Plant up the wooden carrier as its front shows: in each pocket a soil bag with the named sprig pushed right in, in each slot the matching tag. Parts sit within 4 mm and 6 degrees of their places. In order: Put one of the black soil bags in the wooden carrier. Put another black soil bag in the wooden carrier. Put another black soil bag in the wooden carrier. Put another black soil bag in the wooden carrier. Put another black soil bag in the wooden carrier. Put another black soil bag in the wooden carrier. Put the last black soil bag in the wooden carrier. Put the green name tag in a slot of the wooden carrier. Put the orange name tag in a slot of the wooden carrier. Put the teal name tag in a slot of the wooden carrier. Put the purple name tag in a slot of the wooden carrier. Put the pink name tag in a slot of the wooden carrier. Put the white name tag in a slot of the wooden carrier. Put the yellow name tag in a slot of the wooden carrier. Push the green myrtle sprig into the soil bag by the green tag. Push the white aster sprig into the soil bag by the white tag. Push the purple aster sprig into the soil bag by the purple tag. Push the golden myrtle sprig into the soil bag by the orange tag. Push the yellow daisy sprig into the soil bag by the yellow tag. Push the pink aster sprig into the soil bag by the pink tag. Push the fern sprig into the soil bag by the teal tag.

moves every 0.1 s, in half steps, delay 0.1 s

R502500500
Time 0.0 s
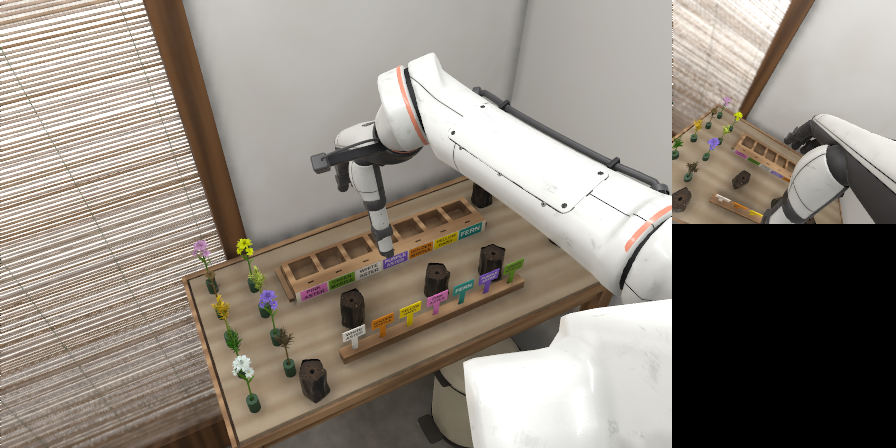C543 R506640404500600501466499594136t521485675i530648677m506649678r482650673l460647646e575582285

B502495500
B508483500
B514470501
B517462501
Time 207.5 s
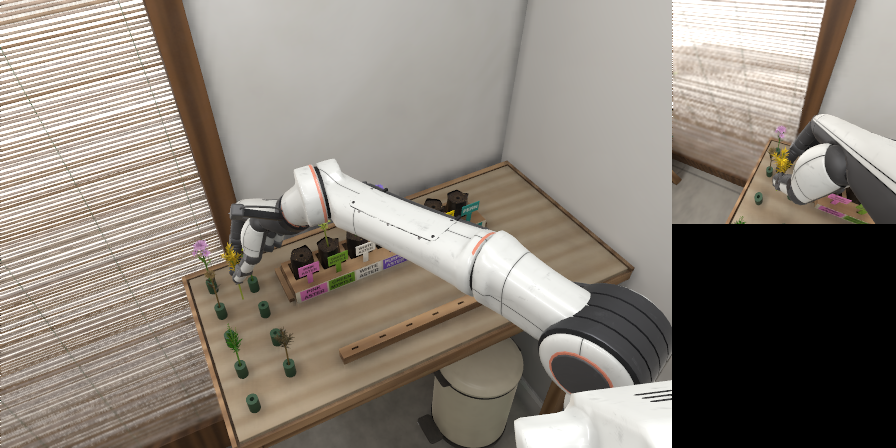C543 R449680414459588478458503591000t521556676i523575678m509564589r486560579l469559572e566620326

R599500548502500498500
R599500548502500498500
R599498546502500498500
R599498548502500496500
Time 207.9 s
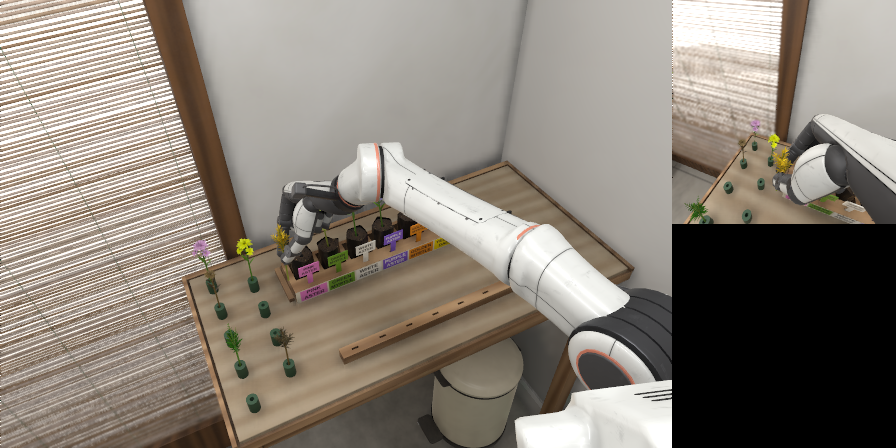C543 R470680424459589479459502591000t521556676i523575678m509564589r486560579l469559572e572619323

R599500548502500496500
R599500548502500496500
R599500550
R597498553502500496500
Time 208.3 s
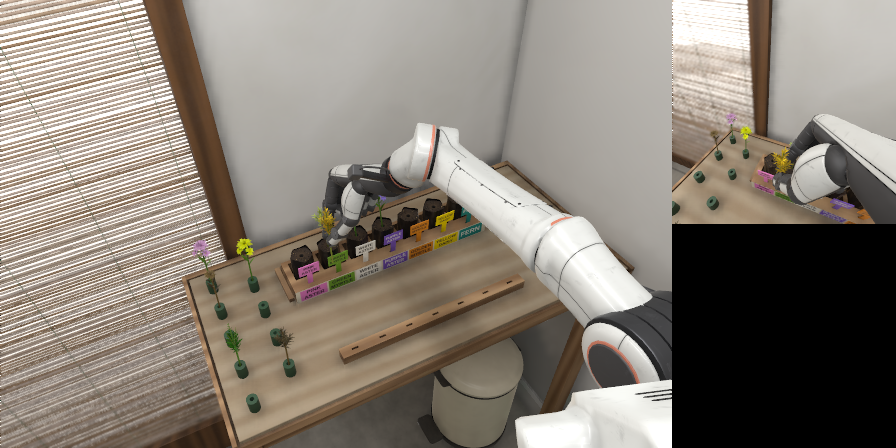C543 R492680434460590481459501591000t521556676i523575678m509564589r486560579l469559572e575619323

R594500555
R592498557502500498500
R590500563502500498500
R583498568502500496500
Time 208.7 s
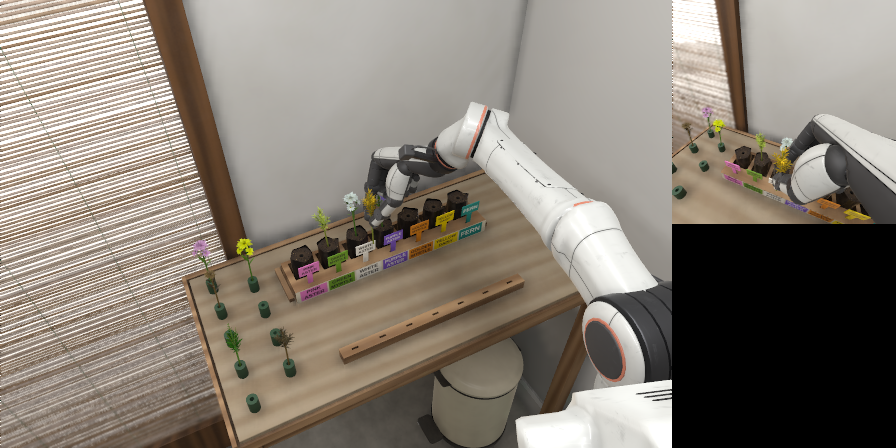C543 R513680446461590482459500591000t521556676i523575678m509564589r486560579l469559572e576620328

R570498578
R555500587502502498500
R534508586
R517514576504500498500
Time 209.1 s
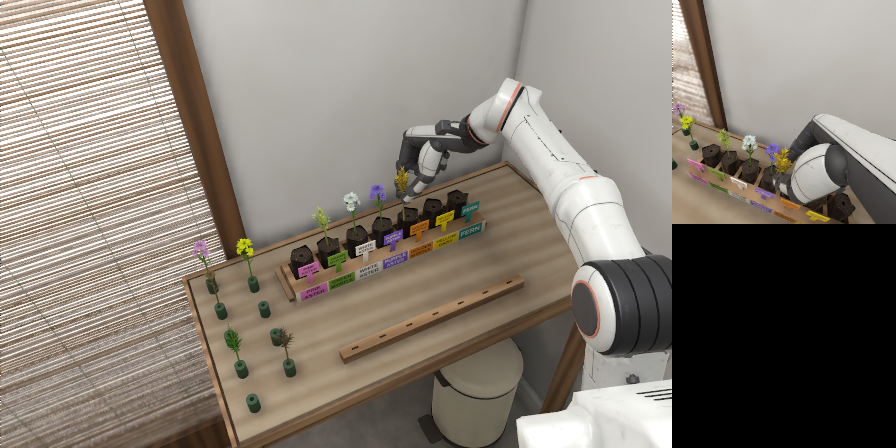C543 R528680463462591483459500591000t521556676i523575678m509564589r486560579l469559572e578623342

R506524551
R501528524
R500518504
hold
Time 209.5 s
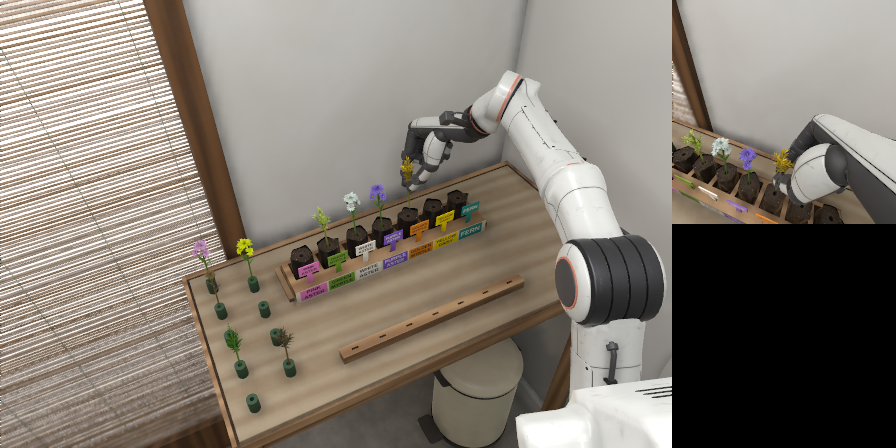C543 R531685475463592483458500591000t521556676i523575678m509564589r486560579l469559572e578628354

R500498498
hold
hold
hold
R498498498
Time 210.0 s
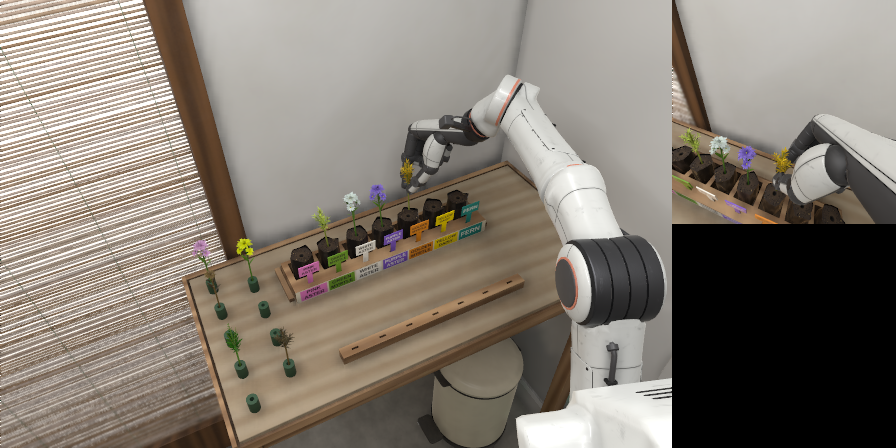C543 R531686475463592484459499591000t521556676i523575678m509564589r486560579l469559572e578628353

hold
hold
R500498498
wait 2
R500500498
R500506496
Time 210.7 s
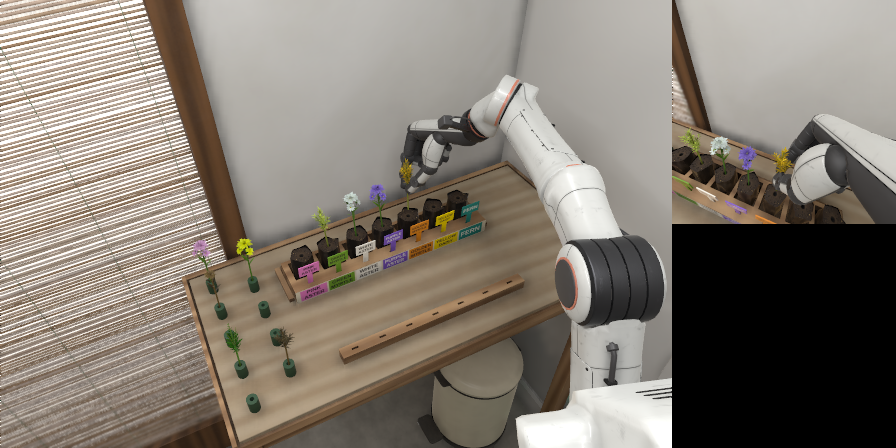C543 R530686475463592484459499591000t521556676i523575678m509564589r486560579l469559572e578628353

R500510496
R500510496
R500508496
R500508498
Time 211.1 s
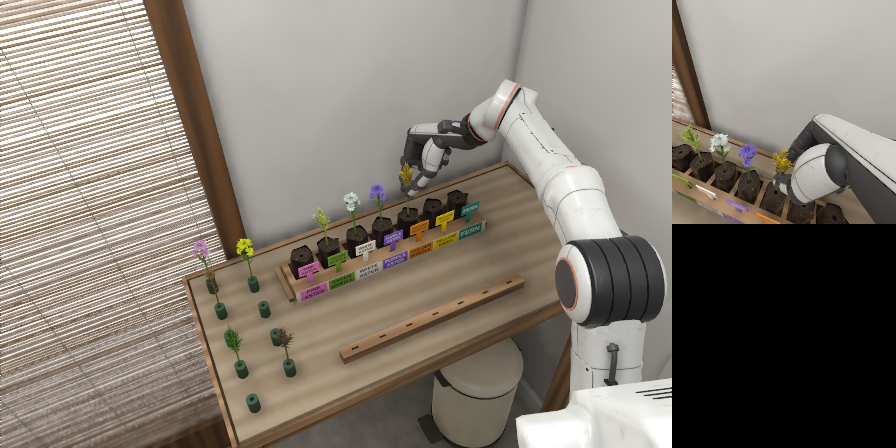C543 R530688475463592484459499591000t521556676i523575678m509564589r486560579l469559572e578628353

R500510498
R500512498
R500510498
R500508498
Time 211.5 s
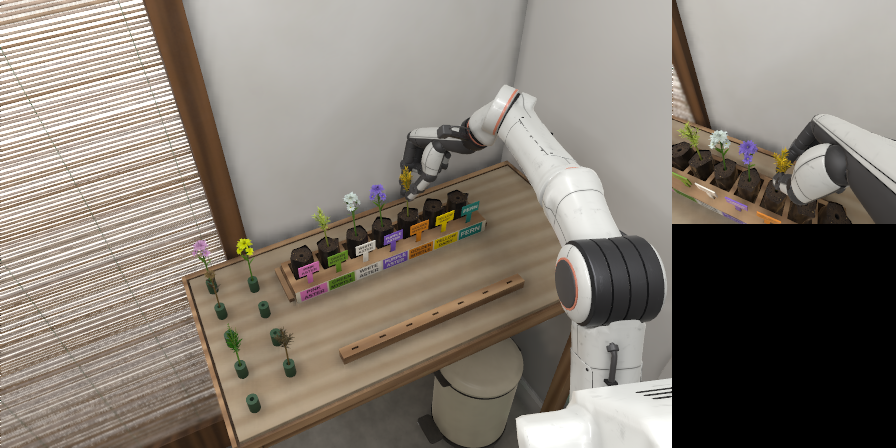C543 R530691475463592484459499591000t521556676i523575678m509564589r486560579l469559572e578628353

R502510498
R502510498
R500510498
R500508498
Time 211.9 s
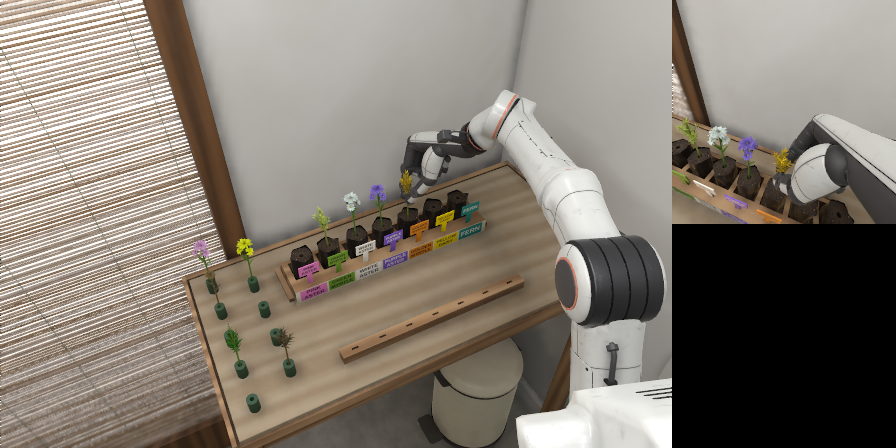C543 R530693475463592484459499591000t521556676i523575678m509564589r486560579l469559572e578628353

R500510498
R502510498
R502510498
R502508498
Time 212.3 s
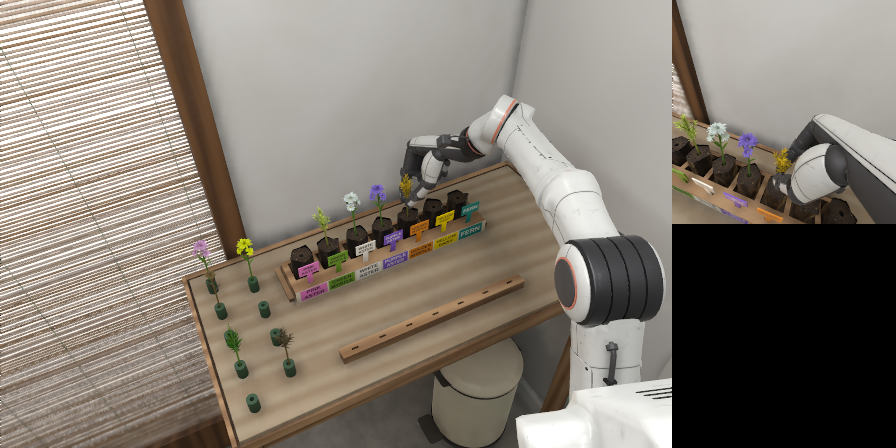C543 R530696475463592484459499591000t521556676i523575678m509564589r486560579l469559572e578628354

R500508498
R500510498
R500510498
hold
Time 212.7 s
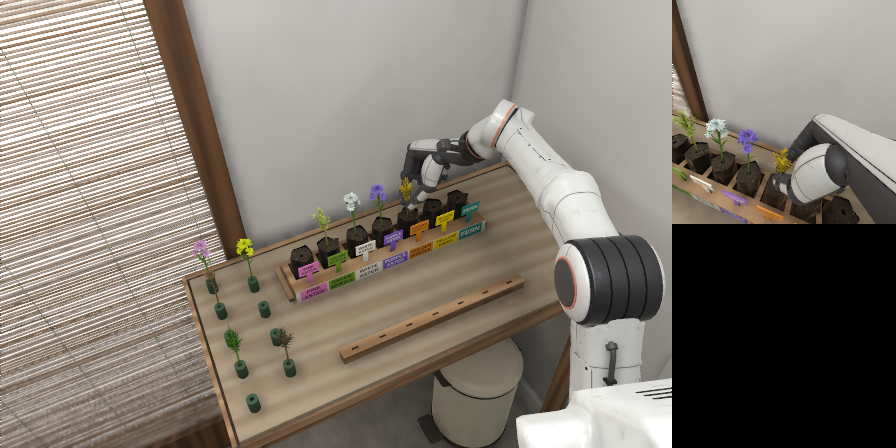C543 R530698475463592484459499591000t521556676i523575678m509564589r486560579l469559572e578628354

R500498498
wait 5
Rt502506498i501494498
Rt500503499i500498499
Rt500499500i500501500
Ri500501500
Rt500498500i500502500
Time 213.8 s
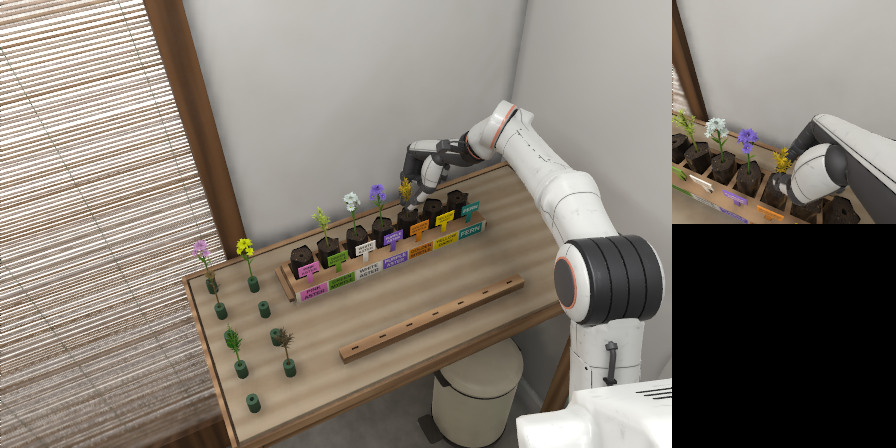C543 R530699475463592484459499591000t521555676i523577678m509564589r486560579l469559572e578629354

Rt500498500i500502500
R502498498t500497500i499503500
Ri499504500m500499502r500499502l500499502
Ri499504500m500501505r500496504
Rm500500507r500498508l500499506
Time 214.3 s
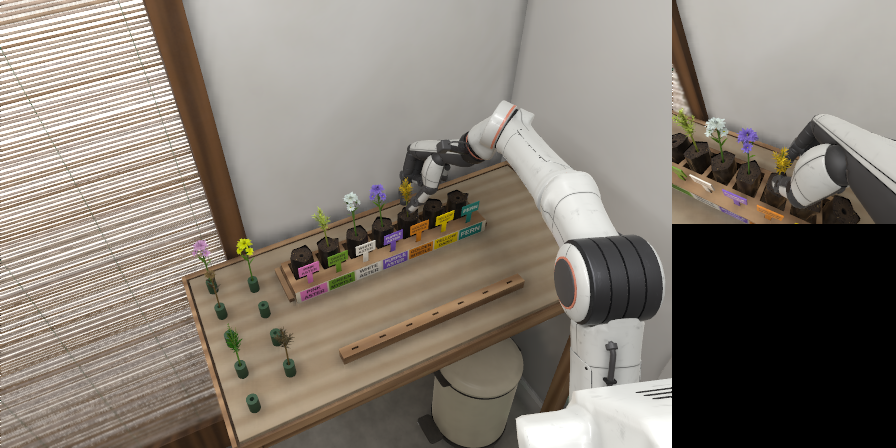C543 R531699475463592484459499591000t521551676i523579678m509564590r486560580l469559572e578629354

Rm500498511r500499506l502496506
R510482503r500500504l501498507
R523462509m499500503r500500503l501499506
R535440514t500499500m499500503r500500503
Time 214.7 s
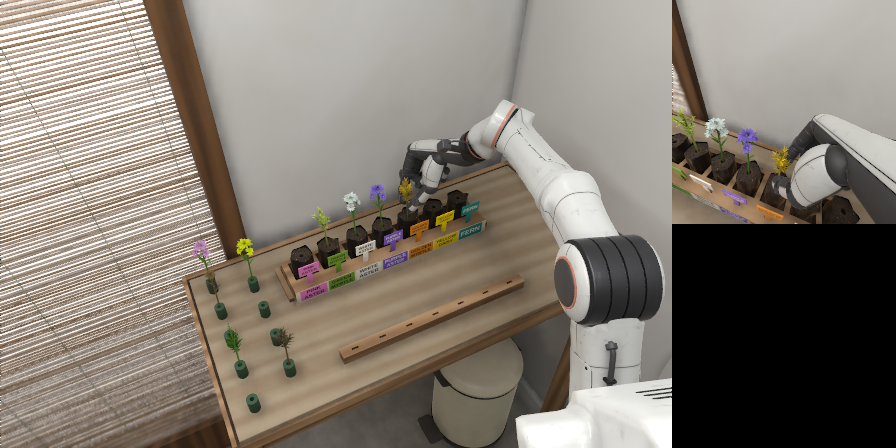C543 R531697475463592484459499591000t521551676i522582678m509562601r486557588l470555580e578629354

R537424514r500500503
R521410508r500500503l500500501
R498406502m500500502r500500503
R458424495498500502500
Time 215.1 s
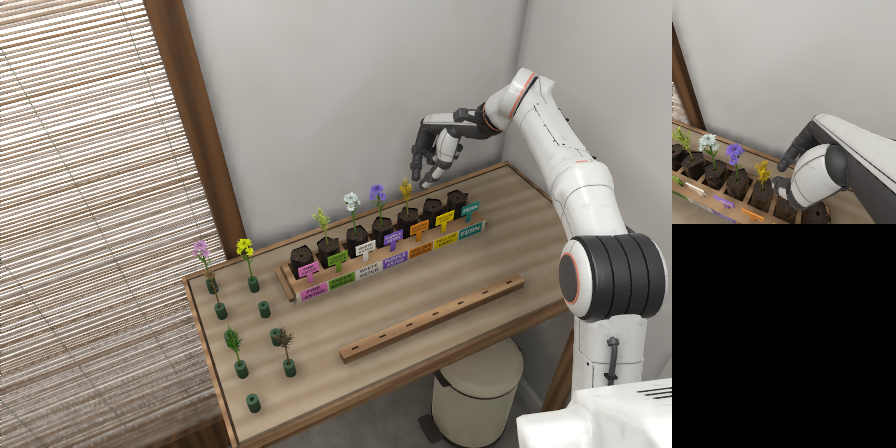C543 R538682478463592485459499591001t521550676i522582678m508562604r486557592l470556584e580630356

R423454489t500497500i500503500
R403480487
R397492486498500502500
R397498484
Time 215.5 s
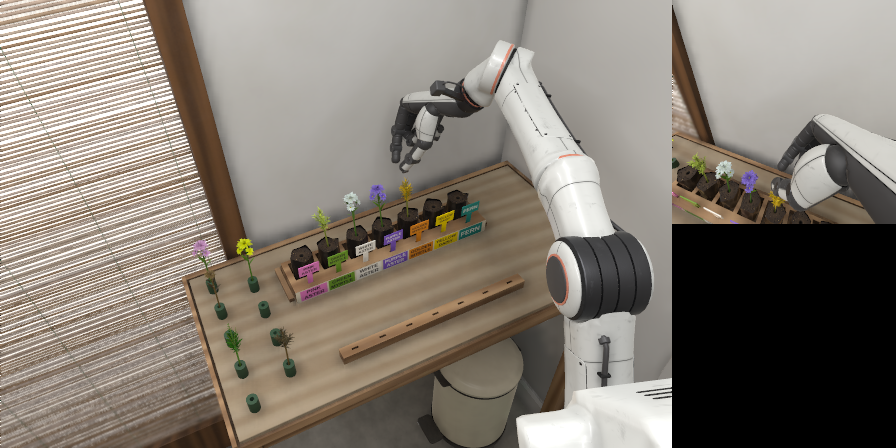C543 R524671477463591483459500591004t521548676i523584678m509562606r486557594l469556584e575630357

R399500483498500502500
R400498477498500504500
R403498471
R405496465500500502500
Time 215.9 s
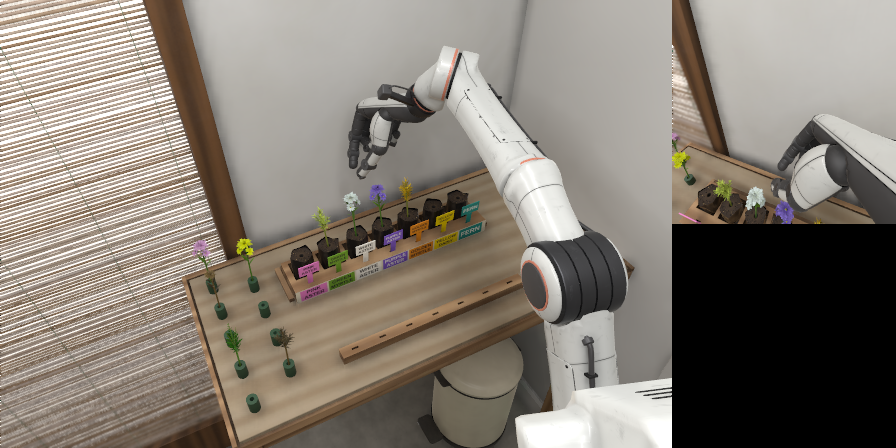C543 R501671473462590481459502591005t521547676i523584678m509562606r486557594l469556584e568631358

R406496459498500504500
R409498453
R411498450
R414498444498500502500
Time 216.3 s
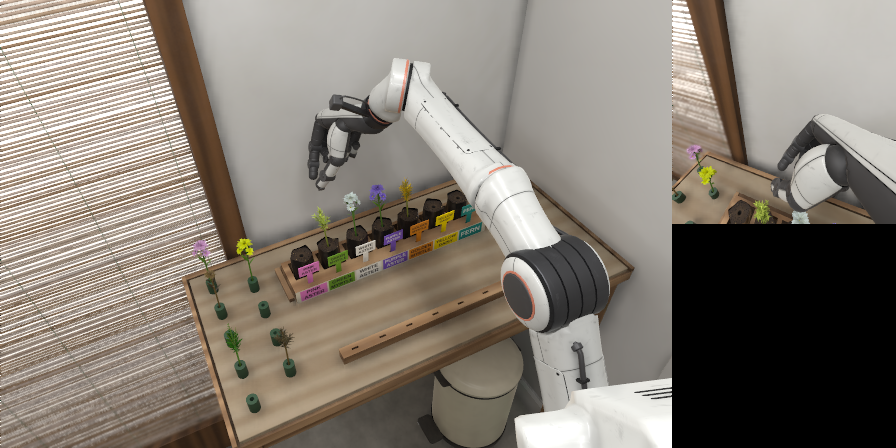C543 R480671465460589479459503591005t521547676i523585678m509562606r486557594l469556584e562631355

R416500440
R420510443498500504500
R425524447
R446552462498500502500
